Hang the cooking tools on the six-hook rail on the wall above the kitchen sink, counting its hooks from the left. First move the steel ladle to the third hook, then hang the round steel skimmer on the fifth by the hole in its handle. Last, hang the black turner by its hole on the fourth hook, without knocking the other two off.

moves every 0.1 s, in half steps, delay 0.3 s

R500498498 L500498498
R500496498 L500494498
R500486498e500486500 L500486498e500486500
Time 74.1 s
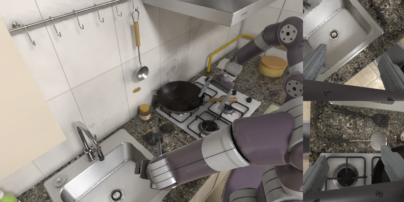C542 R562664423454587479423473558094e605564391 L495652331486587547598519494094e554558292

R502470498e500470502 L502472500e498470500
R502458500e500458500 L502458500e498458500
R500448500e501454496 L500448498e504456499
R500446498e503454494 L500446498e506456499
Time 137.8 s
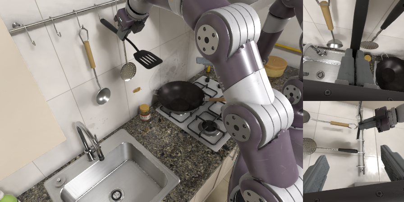C542 R543595423401483499516408464094e605539406 L469574421454575548572500569007e530539335

hold
L498504498504500503500
L496512501509498508500
L493522505514498514500
L490532509519496521500
L488536510523496522500
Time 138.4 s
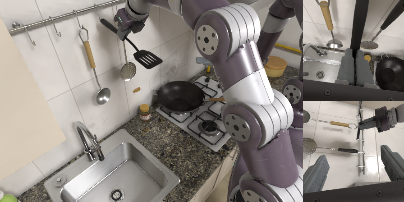C542 R543595423401483499516408465094e605539406 L468574421453574549572500569007e531539335

L486534512523498522500
L486532514519498519500
L487532516517498517500
L485536518519498519500
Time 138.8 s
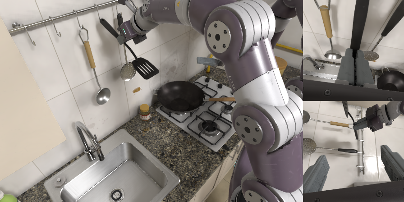C542 R544595423401483499516408464094e605540406 L467580423442559557570501571007e533537332

L481538519521500522500
L476538520521498522500
L474536520521498520500
L472534520519498519500
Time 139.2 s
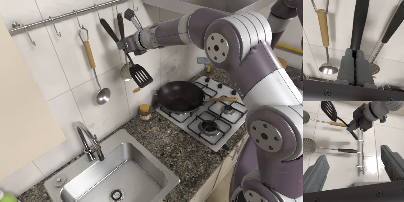C542 R544595423401483499516408464094e605539406 L464586426433538564569500572008e534544333

L470530519517498521500
Re500500502 L470530521517496521500e481596527
L470526523519496519500
Re500500502 L470526523521498522500e473584540
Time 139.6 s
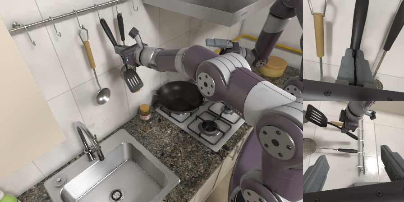C542 R543595423401483499516408464094e605539406 L460592432428511568568500573007e533565335

Re499500504 L468522523521498522500e466570547
Re499500506 L465520525519498521500e463570551
Re499500506 L468518523517498519500e464570547
Re499500506 L470516519513500516500e467564541
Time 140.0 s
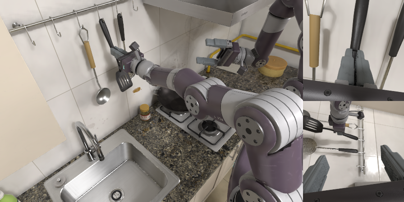C542 R543595423401483499516408465094e605539406 L454596438427485566567500574008e528585342

Re499500506 L475514514509500510500e473548530
Re499500506 L482514509503498505500e482532521
Re502504488 Le490514513
L492514501
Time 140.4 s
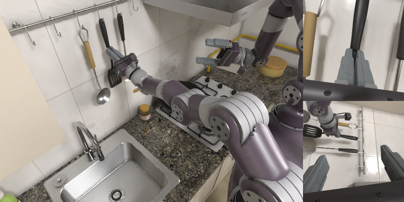C542 R543595423401483499516408465094e605539407 L448597443432460561567500575008e521601351

hold
hold
L498500500496500497500
hold
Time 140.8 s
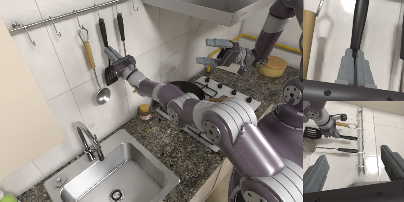C542 R544595423401483499516408464094e605540406 L446597444433454559566500575008e519606353

hold
hold
L499502496498500498500
L501496496
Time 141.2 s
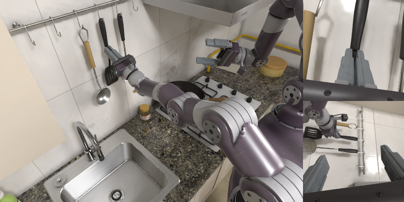C542 R543595424401483499516408465094e605540406 L446597445433455560566501575008e519604353

L501496496498500498500
hold
hold
L501498496502500502524
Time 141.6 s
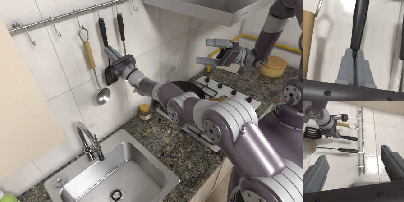C542 R543595423401483499516408464094e605539406 L446597445433456560567501575008e519604353

hold
hold
L501496496
L501498494
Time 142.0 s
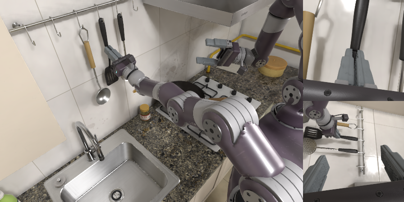C542 R543595423401483499516408465094e605539406 L446597445433455560567501575007e519604353

L511508484495498493500
L523518471492498487500
L544512455487500484500
Re498500500 L560506441481500481540e550418443
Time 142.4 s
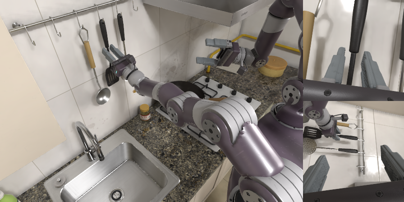C542 R543595423401483499516408465094e605539406 L446597445434455560567501575031e519604353

Re498500498 L568502434480500476540e558424429
Re499500496 L570504435478498474540e558430429
Re499502496 L562508441480498476523e548430441
L550508454483500481500
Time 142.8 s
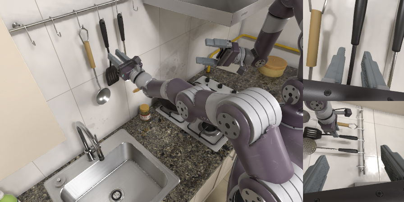C542 R543595424401483499516408465094e605539405 L454600437429469563566501575043e527590345

L534506465486500486500
L522502477492500488500
L512500488495500493500
hold
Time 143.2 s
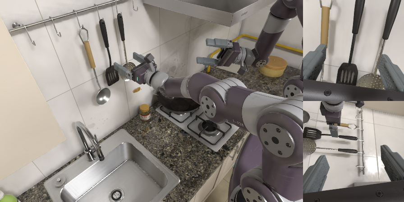C542 R543595423401483499516408464094e605540405 L469602424425491566566501575094e538575330

hold
hold
hold
hold
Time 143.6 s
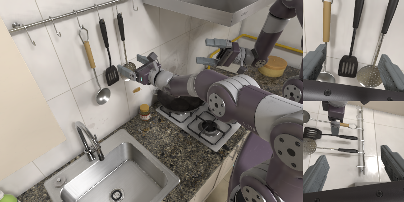C542 R543595423401483499516408465094e605540405 L471602422425497566566500575094e540573328

hold
hold
hold
hold
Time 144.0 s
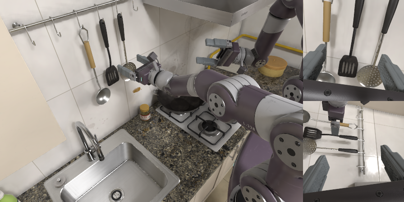C542 R543595423401483499516408465094e605540405 L471602422425497566566500575094e540573328

hold
hold
hold
hold
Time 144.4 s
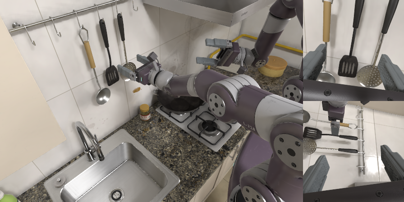C542 R543595423401483499516408465094e605540405 L471602422425497566566500575094e540573328

done
